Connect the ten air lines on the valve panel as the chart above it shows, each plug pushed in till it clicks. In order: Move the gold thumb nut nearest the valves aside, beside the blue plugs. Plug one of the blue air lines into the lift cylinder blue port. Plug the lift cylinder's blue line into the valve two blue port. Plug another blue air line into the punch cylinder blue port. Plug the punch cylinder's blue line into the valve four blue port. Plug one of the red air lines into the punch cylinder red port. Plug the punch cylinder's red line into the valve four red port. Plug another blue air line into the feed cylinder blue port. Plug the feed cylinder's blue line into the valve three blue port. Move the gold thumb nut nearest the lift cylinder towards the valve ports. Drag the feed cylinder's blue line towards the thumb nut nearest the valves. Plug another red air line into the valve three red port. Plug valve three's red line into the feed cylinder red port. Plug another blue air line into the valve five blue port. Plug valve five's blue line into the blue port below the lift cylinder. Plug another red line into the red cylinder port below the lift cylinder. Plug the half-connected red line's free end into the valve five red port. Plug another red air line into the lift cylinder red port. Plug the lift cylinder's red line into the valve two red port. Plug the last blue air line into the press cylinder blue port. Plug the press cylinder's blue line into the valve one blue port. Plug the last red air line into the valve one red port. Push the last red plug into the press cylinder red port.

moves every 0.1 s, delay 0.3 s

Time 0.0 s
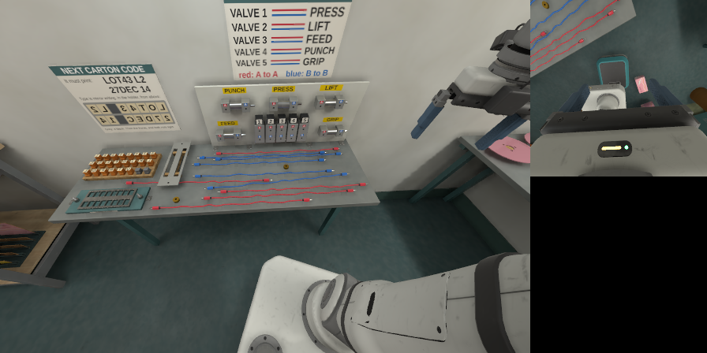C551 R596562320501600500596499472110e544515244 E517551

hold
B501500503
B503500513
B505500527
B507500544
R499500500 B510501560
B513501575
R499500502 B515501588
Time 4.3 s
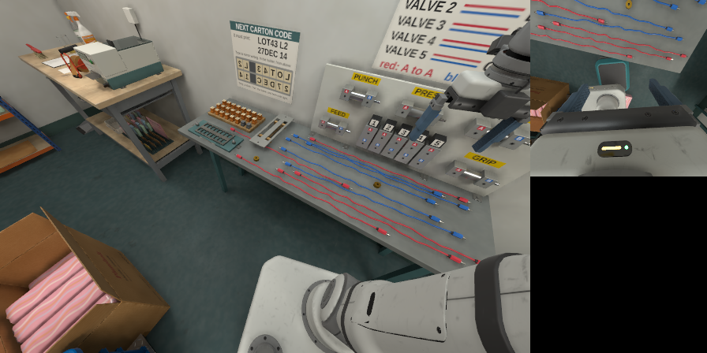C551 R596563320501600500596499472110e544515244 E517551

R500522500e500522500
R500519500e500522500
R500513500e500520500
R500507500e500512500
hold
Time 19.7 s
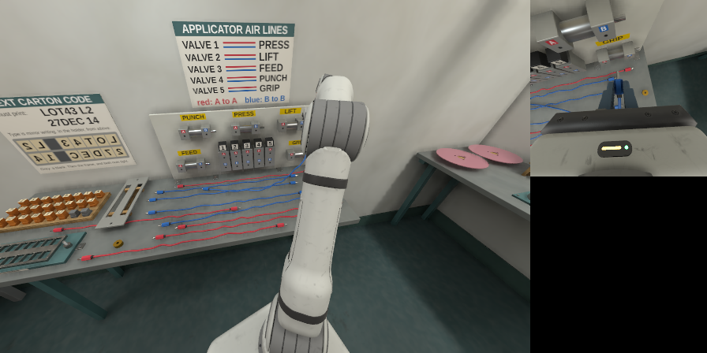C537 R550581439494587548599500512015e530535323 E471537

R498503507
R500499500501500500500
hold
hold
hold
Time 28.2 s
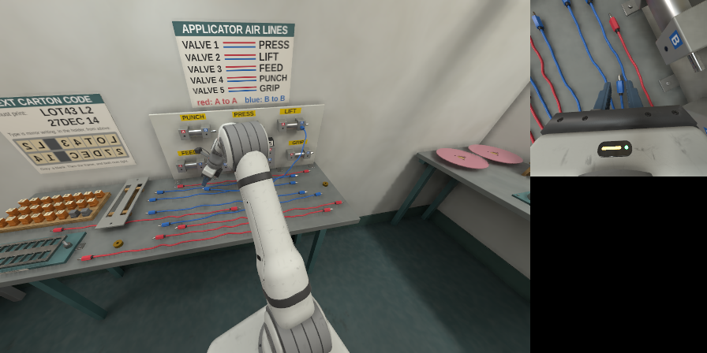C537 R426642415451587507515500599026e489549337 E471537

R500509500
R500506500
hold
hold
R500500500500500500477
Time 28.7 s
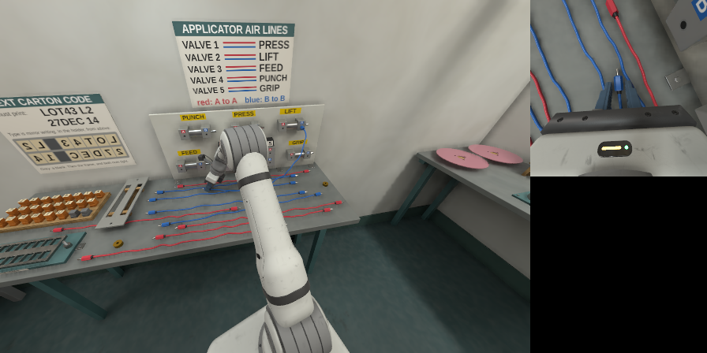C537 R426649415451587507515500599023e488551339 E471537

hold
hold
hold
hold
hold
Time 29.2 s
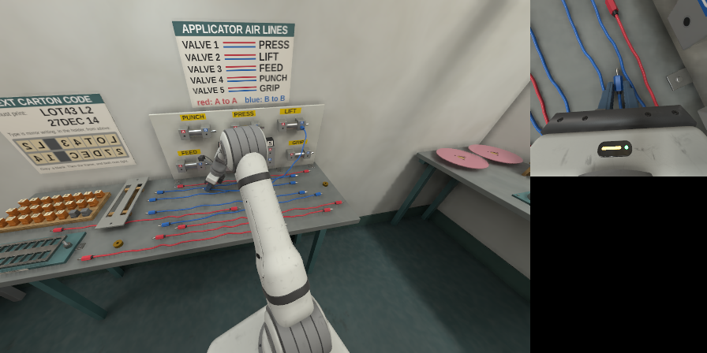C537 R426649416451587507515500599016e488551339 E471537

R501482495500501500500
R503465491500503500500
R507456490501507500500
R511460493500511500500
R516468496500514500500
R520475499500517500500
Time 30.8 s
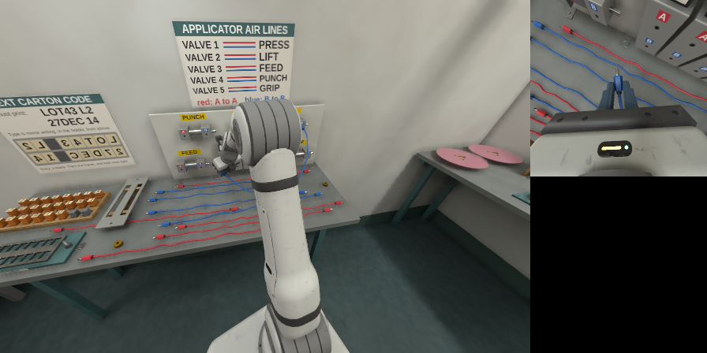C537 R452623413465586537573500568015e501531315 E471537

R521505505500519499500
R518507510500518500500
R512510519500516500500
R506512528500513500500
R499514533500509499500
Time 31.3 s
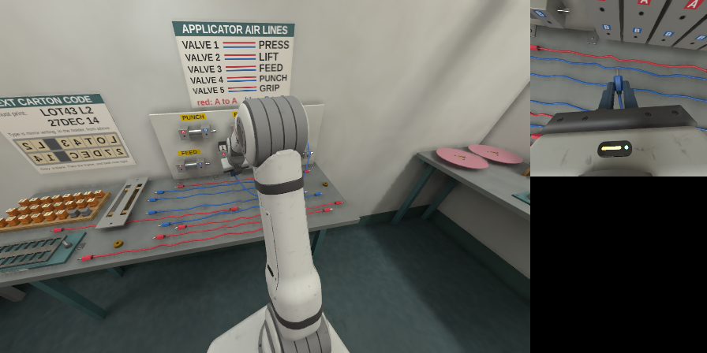C537 R464626416481586547593500536015e503530313 E471537

R496513532501506499500
R496508520501503500500
hold
hold
hold
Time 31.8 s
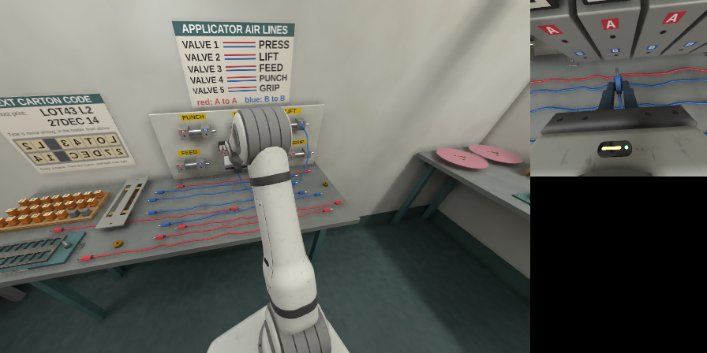C537 R465632431490586550598500521015e499538325 E471537

hold
R500500500
hold
hold
hold
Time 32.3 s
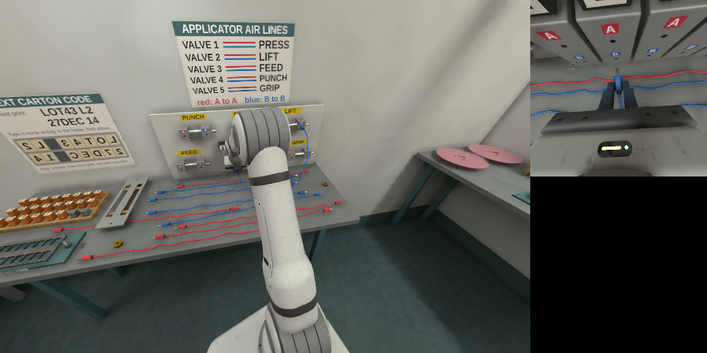C537 R464632431489586550598500521015e499538325 E471537

hold
hold
hold
hold
R499500505499501500500
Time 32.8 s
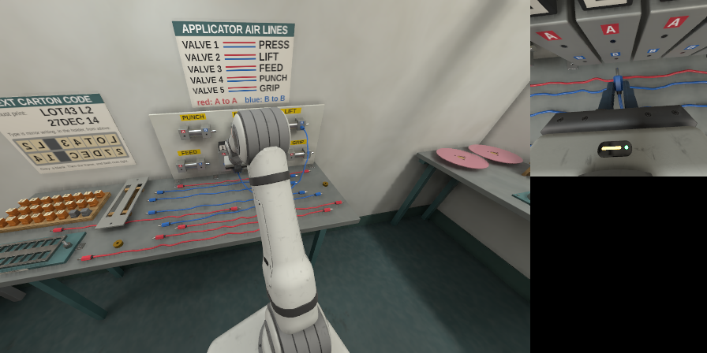C537 R464632431489586550598500521015e499538325 E471537

R498500509
R498501511500501500500
R498500510
R498500511
R498499511
R498500511
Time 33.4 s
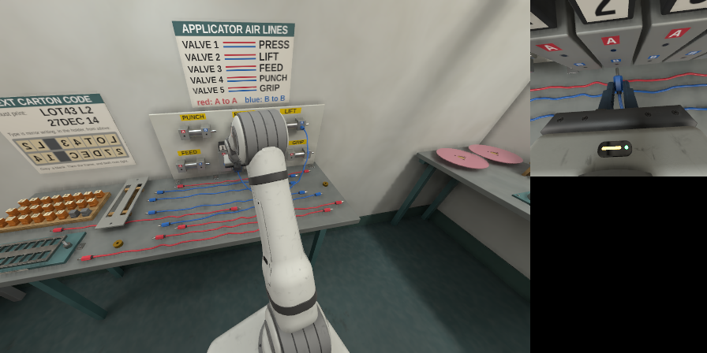C537 R464632435490586550598500520015e498540328 E471537

R498500513
R498500512
R497500513
hold
R498499509
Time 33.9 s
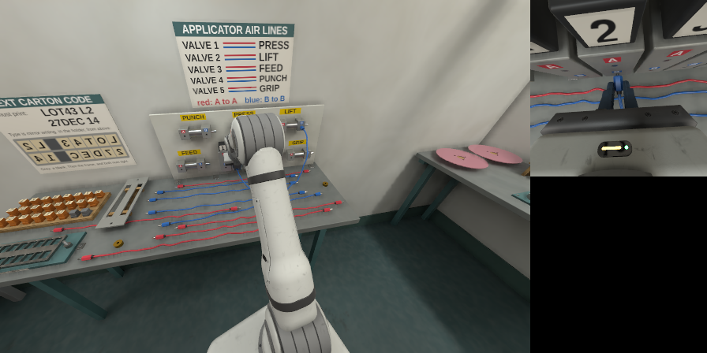C537 R463632439490587549598500520015e497542332 E471537

R499499504
R500499500
R500499499
hold
R500499499
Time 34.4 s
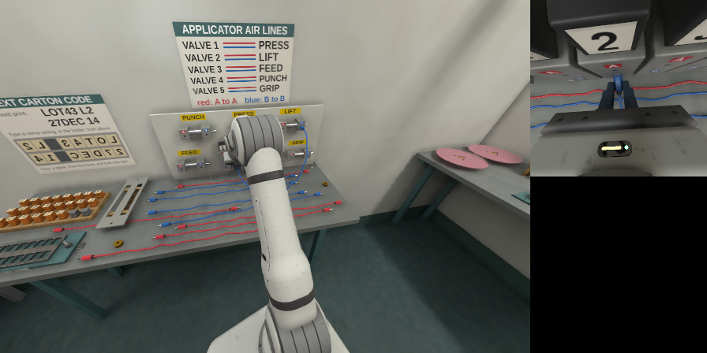C537 R463632439490587548598500520015e497542331 E471537

hold
R500499499500500500511
hold
hold
hold
R501497498
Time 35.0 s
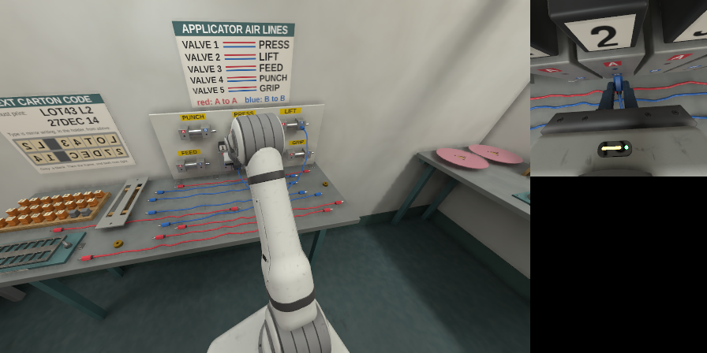C537 R463632439490586550598500520018e497542331 E471537

R502484489500499500500
R503470480500498500500
R497464476500495500500
R487467477500491500500
R472475481500486500500
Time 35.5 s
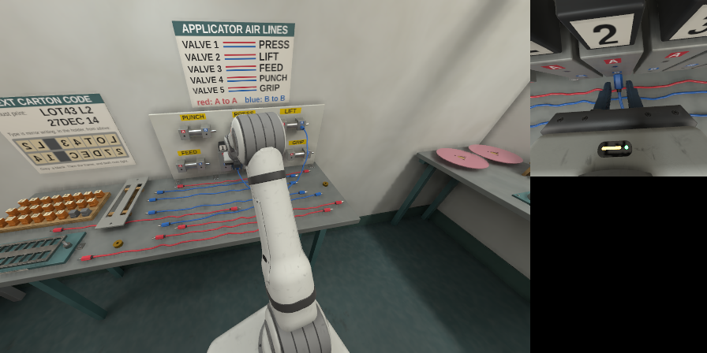C537 R463628436490586550598500521026e499538325 E471537

R460481484499483500500
R454487488499481500500
R452492490500481500500
R451494491500481501500
R450495492500481501500
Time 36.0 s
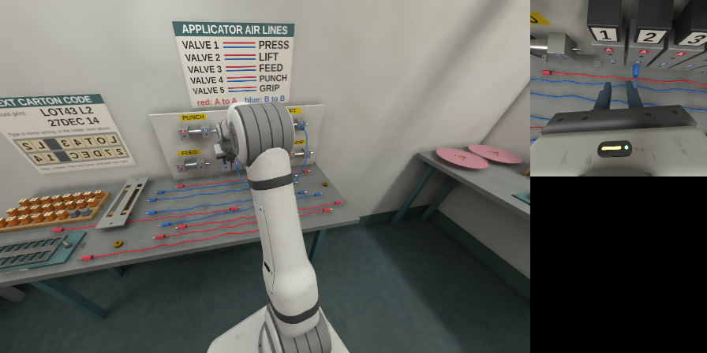C537 R450614425479586546591500542026e497534318 E471537

R450496492500480501500
R450498491500480500500
R450499491500481500500
R449501491499481501500
R450503491499481501500
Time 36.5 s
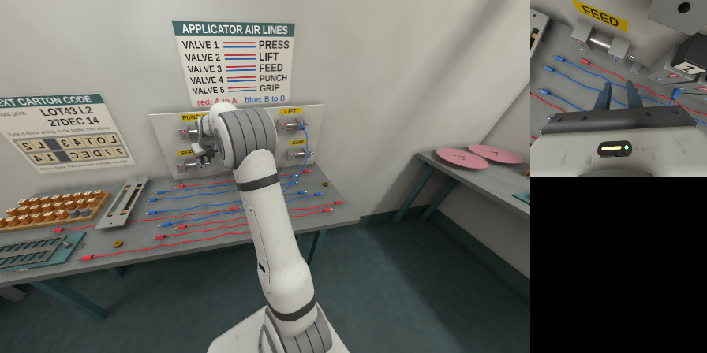C537 R424611420464586536570500571026e489538322 E471537

R452506491500481501500
R454508491501481501500
R455509492500481500500
R456511493500481500500
R457515493500481501500
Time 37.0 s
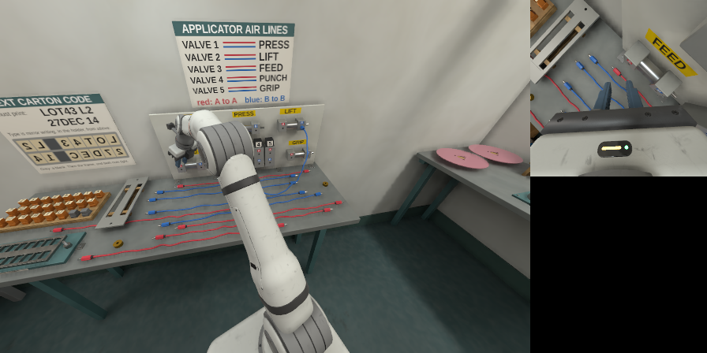C537 R398613415454586521541500591026e477549329 E471537

R459519492500481501500
R463523493500482501500
R472529495500486500500
R483532497500490500500
R492535498500494501500
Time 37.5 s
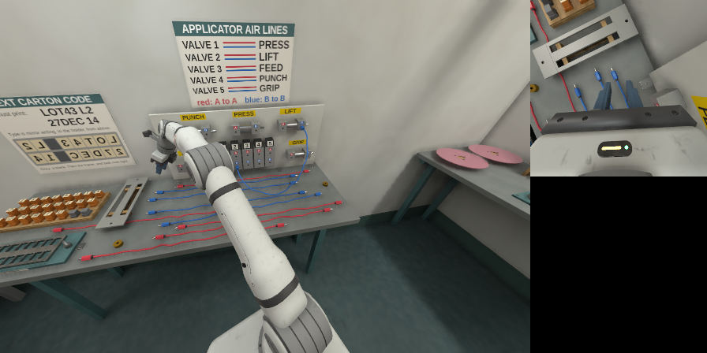C537 R377619411450587505511500599026e465564337 E471537

R498534499500497501500
R501522500
R500507500500499500500
hold
hold
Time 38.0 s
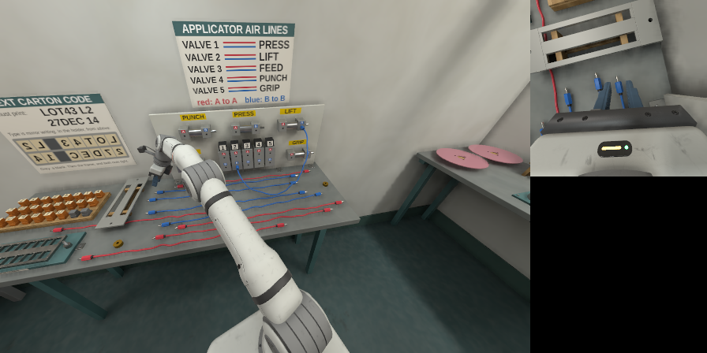C537 R369638409450587496493500600026e458578342 E471537

R501507499500493500500
R501515498500486500500
R501520499500484500500
R500518499500487501500
R500515499500492501500
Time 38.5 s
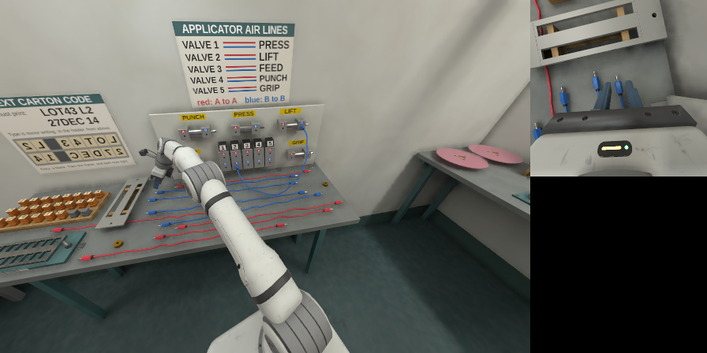C537 R369640409451587493486500599026e457583344 E471537

R500513500
R500507500
hold
hold
R501499500500500500474
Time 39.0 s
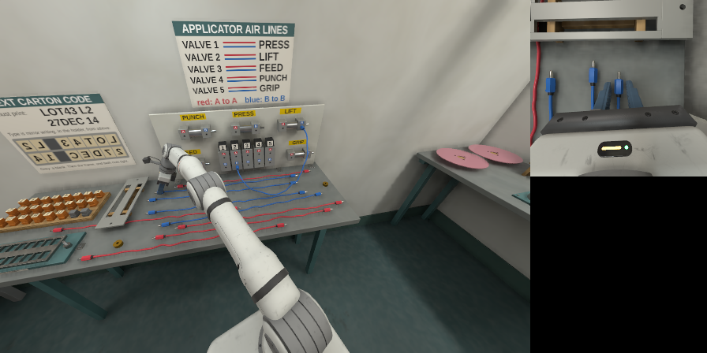C537 R369648409452586485470500595026e456591346 E471537

hold
hold
R500500500
hold
hold
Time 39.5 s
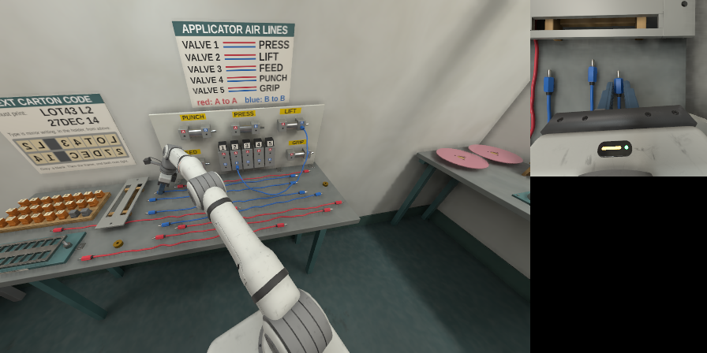C537 R369649409452586485470500595016e456591347 E471537

R501484491500502500500
R504467483500503500500
R507456479500506500500
R510460481500509499500
R513463483500514499500
R517463484500517499500
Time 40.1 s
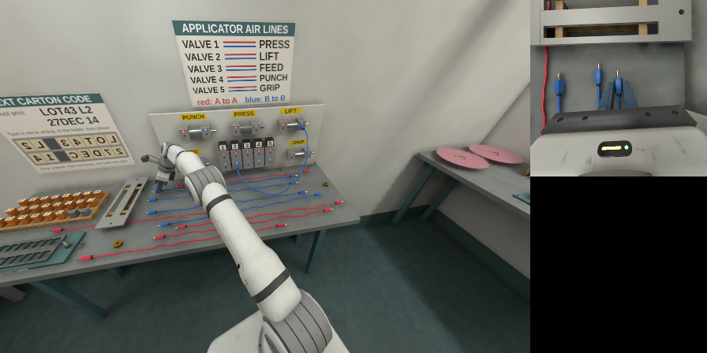C537 R370640405451586487473500596015e459576341 E471537

R519465486500519499500
R519468488500519499500
R519471490500519500500
R519472491500519500500
R519474491500519499500
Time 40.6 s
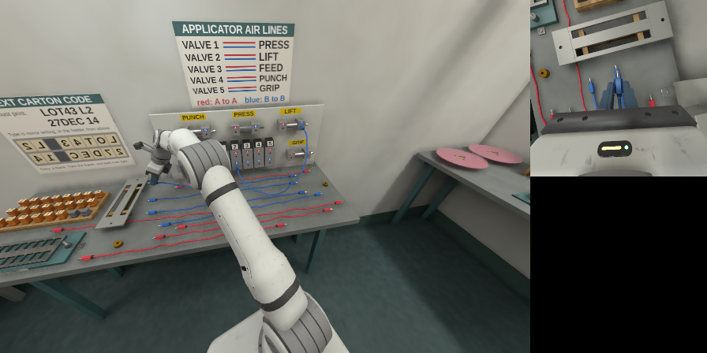C537 R378621396450587501502500600015e469551326 E471537

R520475491500519499500
R522477493499519499500
R523478495499519499500
R524480496500519499500
R526482497500519499500
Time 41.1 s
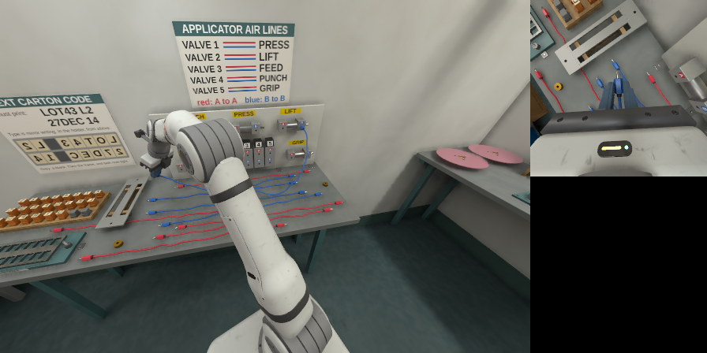C537 R389607392453586518537500593015e479538314 E471537

R529485500500519500500
R530488502500520500500
R532490505500520499500
R534490508500519499500
R536489512499519499500
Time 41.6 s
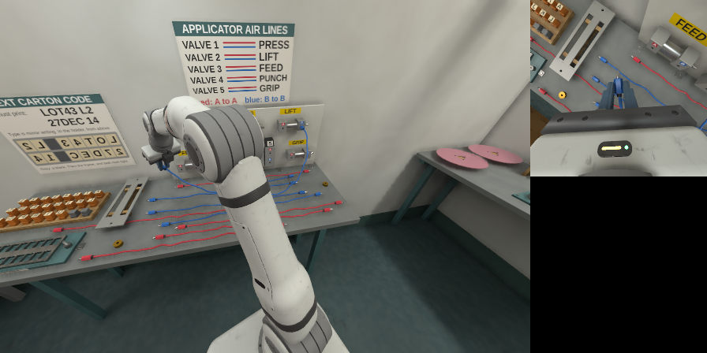C537 R401598390461587532564500577015e486531306 E471537

R537486514499519499500
R538481520500519499500
R538476526500519500500
R535473532500517500500
R529476537500515499500
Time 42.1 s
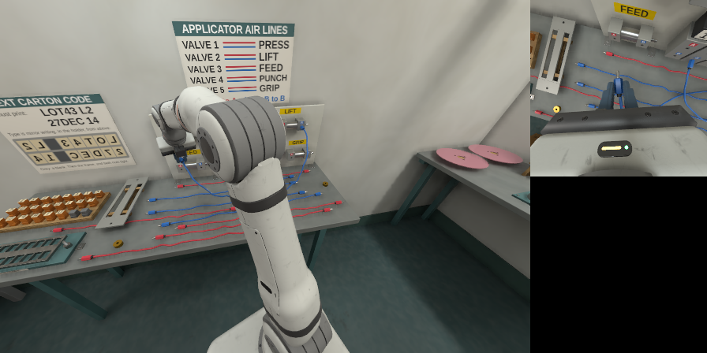C537 R419592395475587542587501550015e493528301 E471537

R518487539500511499500
R508499538500506500500
R499508537
R495511533
R496508521
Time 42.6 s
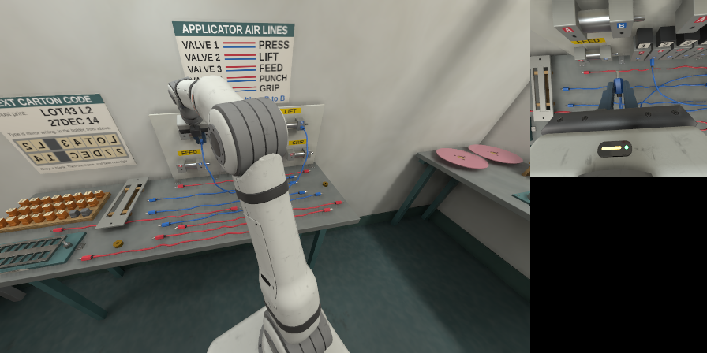C537 R436581415489588547598500522015e492532311 E471537

hold
hold
hold
hold
hold
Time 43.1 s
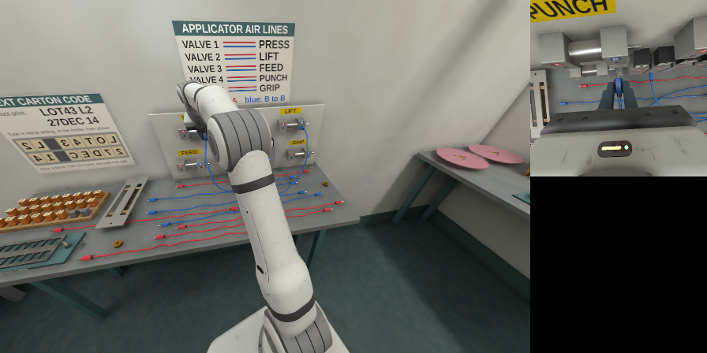C537 R435584426489587548598501521015e489537319 E471537

hold
R499500504500501499500
R498499508
R497500510
R498499510
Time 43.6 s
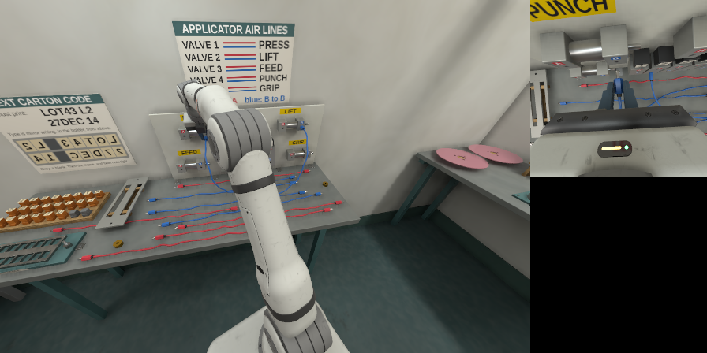C537 R434584426489587548598500521015e489537320 E471537

R498499510
R498500511
R498500511
R497501513
R498501512
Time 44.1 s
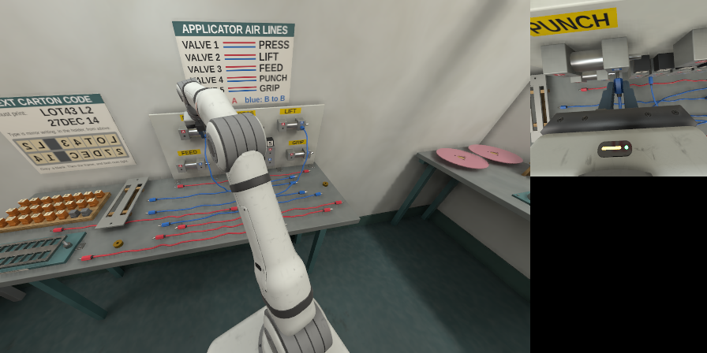C537 R433584431491588547598500520015e486541325 E471537

R497501514
R498500510
R498500509
R499500504
R500500500
